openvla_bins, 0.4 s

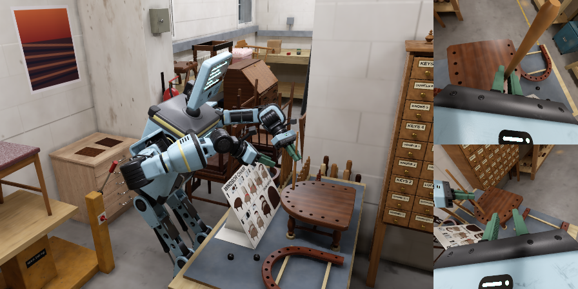R 192 63 1251, 85 36 39, 25 38 -89, 30. L 344 57 1466, 49 82 -29, -78 26 -57, 9. Base. Camera 1755, -2 -92 -39

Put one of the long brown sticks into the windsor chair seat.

128 128 128 128 128 128 69 119 160 82 128 128 128 0 128 128 128
